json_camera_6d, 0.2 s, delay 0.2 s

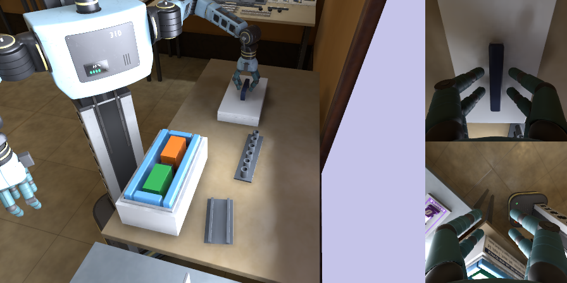R -436 134 669, 0 75 67, -55 -55 62, 41, tips 19 -29 131, 19 29 131, -19 29 131, -19 -29 131. L 143 -244 1247, 0 75 67, 97 17 -19, 36, tips 18 26 131, 19 -26 131, -19 -26 131, -19 26 131. Base. Camera 735, 0 -75 -66
{"right": {"position": [-0.436, 0.134, 0.669], "rotation": [-0.832, 0.367, -0.415, -0.554, -0.555, 0.621], "gripper": 0.041, "thumb": [0.019, -0.029, 0.131], "index": [0.019, 0.029, 0.131], "middle": [-0.019, 0.029, 0.131], "ring": [-0.019, -0.029, 0.131]}, "left": {"position": [0.143, -0.244, 1.247], "rotation": [0.252, -0.644, 0.723, 0.968, 0.170, -0.186], "gripper": 0.036, "thumb": [0.018, 0.026, 0.131], "index": [0.019, -0.026, 0.131], "middle": [-0.019, -0.026, 0.131], "ring": [-0.019, 0.026, 0.131]}, "base": [0.000, 0.000, 0.000]}

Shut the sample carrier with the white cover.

{"right": {"position": [-0.436, 0.134, 0.669], "rotation": [-0.832, 0.367, -0.415, -0.554, -0.555, 0.620], "gripper": 0.041, "thumb": [0.019, -0.029, 0.131], "index": [0.019, 0.029, 0.131], "middle": [-0.019, 0.029, 0.131], "ring": [-0.019, -0.029, 0.131]}, "left": {"position": [0.143, -0.244, 1.247], "rotation": [0.252, -0.644, 0.722, 0.968, 0.170, -0.186], "gripper": 0.002, "thumb": [0.018, 0.012, 0.131], "index": [0.019, -0.013, 0.131], "middle": [-0.019, -0.011, 0.132], "ring": [-0.019, 0.013, 0.131]}, "base": [0.000, 0.000, 0.000]}
